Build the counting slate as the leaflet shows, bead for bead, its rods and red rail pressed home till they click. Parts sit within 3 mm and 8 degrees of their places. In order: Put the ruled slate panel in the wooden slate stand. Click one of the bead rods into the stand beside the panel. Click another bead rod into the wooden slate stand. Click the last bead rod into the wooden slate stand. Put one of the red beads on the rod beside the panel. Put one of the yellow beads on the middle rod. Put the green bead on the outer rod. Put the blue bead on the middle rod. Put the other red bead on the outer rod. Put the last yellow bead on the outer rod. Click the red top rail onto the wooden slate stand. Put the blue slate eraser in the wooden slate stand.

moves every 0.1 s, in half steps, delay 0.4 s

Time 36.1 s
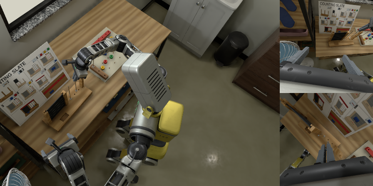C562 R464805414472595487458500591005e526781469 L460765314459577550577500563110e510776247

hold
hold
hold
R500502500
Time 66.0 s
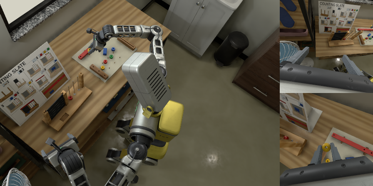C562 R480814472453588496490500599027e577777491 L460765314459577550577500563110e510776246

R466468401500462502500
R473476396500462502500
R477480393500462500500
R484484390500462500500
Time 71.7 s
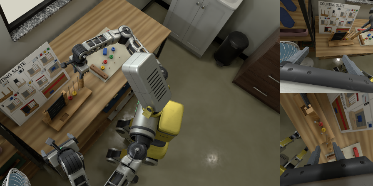C562 R471805425492600496433497574041e531763472 L460765314459577550577500563110e509777247

R559530578496528509500
R560534576496526509500
R559536578496526511500
R557538577496526511500
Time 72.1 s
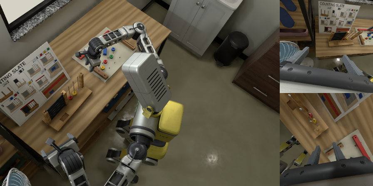C562 R484810442482598495448494585041e552769486 L460765314459577550577500563110e509777247

R558540575496526511500
R558544573496528511500
R558544573496528511500
R556546573496526511500e594504473
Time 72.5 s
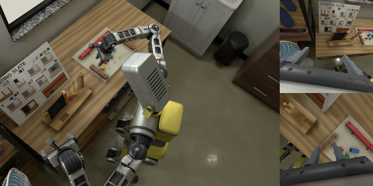C562 R497817458473596497467494594041e577774491 L460765314459577550577500563110e509777247

R556546575496526511500e584506469 Le503496495
R556546575496526511500e574504469
R553544570496526511500e561498470
R534548554496520507500e532498484
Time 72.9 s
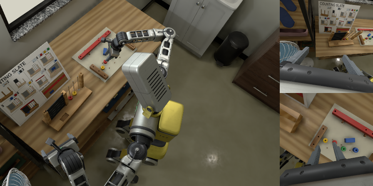C562 R509826474464593499487496599041e600776488 L460765314459577550577500563110e509777247

R511548535499512504500e504500499
R496536518e491500506
R495520505e491500506
R496508499500500500500e495500505
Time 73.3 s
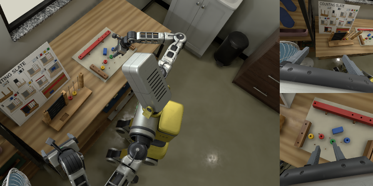C562 R521836489457590504506499600041e616777481 L460765314459577550577500563110e510776247

Re500500502
hold
hold
hold
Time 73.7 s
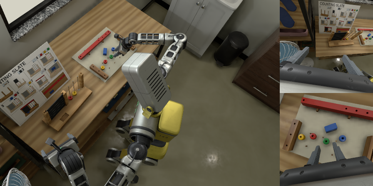C562 R522844494455589506512500599041e616776481 L460765314459577550577500563110e510776247

R487524501
R477546501
R473554502
R477544503
R487526501
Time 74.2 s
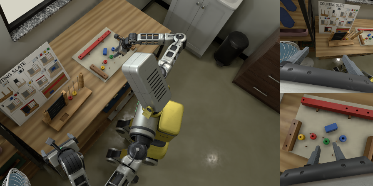C562 R521844494455589506512500599041e616776481 L460765314459577550577500563110e510776246

hold
R500500500
R500500500500500500482
hold
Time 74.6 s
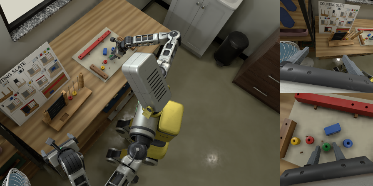C562 R516854495455589505511500599041e608777485 L460765314459577550577500563110e510776246

hold
hold
hold
hold
